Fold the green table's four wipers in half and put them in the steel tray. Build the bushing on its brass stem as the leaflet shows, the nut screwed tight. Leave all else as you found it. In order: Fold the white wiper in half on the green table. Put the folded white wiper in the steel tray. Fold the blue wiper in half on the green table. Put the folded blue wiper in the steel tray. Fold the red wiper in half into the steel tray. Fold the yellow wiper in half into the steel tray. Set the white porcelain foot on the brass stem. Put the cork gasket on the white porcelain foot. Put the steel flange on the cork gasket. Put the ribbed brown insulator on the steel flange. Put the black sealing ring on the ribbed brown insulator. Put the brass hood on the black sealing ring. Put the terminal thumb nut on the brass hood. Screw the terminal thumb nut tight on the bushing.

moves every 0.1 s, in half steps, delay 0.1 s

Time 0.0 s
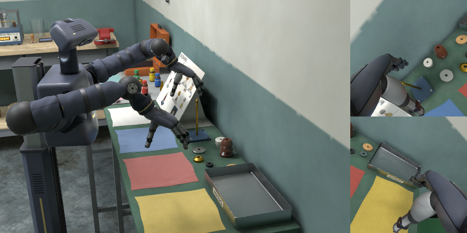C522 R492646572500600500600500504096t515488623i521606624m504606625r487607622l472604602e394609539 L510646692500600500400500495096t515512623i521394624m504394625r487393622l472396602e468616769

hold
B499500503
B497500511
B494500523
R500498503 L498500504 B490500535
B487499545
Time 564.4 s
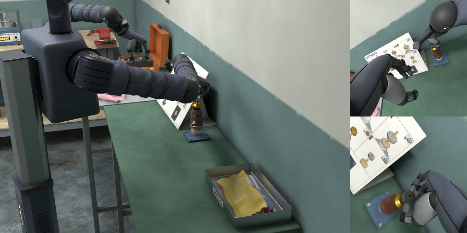C522 R522660709500600501573499568016t517525607i517567608m506545563r490542556l478542551e508614610 L461613708502600496415500448033t516478625i524429626m506429626r490460566l478461559e376570749

R499504498
hold
R500502500
hold
R500502500
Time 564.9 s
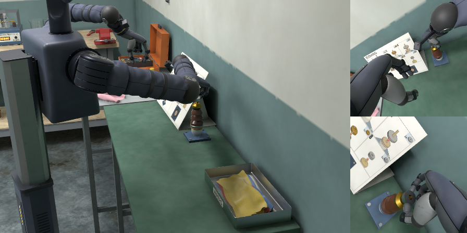C522 R522661709500600501573499568016t517525607i517567608m506545563r490542556l478542551e508615610 L461613708502600496415500448033t516478625i524429626m506429626r490460566l478461559e376570749

R500502500
R500504500t501506497i501493499r500501499
hold
R500502500
R500502500
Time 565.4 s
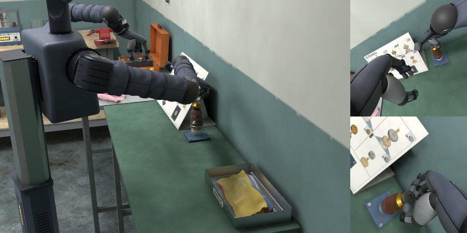C522 R522662709500600501573499568016t517526606i517567609m506545563r490543556l478542551e508615610 L461613708502600496415500448033t516478625i524429626m506429626r490460566l478461559e376570749

hold
hold
R500500500
hold
hold
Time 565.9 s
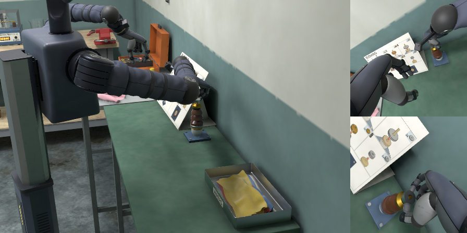C522 R522663709500600501573499568016t517526606i517567609m506545563r490543556l478542551e508615610 L461613708502600496415500448033t516478625i524429626m506429626r490460566l478461559e376570749

hold
R498500501
hold
R500502500
hold
R500504500
R498506501
hold
R500500500
hold
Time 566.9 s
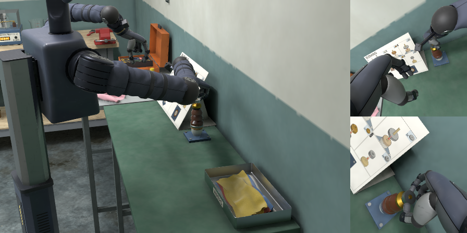C522 R522663709500600501573499568016t517526606i517567609m506545563r490543556l478542551e508615610 L461613708502600496415500448033t516478625i524429626m506429626r490460566l478461559e376570749

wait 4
Rt501506498i501494498
Rt500501499i500500499m500500502r500500501l500500501
Rt500497500i500505500r500499502l500499502
Rt498497500i503504500m500500503r500499503
Rt492498500i508502500l501499502
